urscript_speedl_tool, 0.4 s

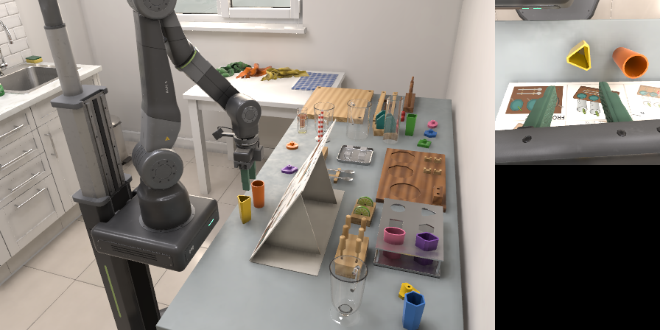R -35 678 1085, 1 100 -1, 28 0 96, 53. Base. Camera 1685, -3 50 87, 100 6 0

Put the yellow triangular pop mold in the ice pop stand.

speedl(in_tool([0.056, 0.011, 0.089, 0.01, 0.01, -0.07]), a=5)
rq_move(132)
set_base([0.000, 0.000, 0.000])
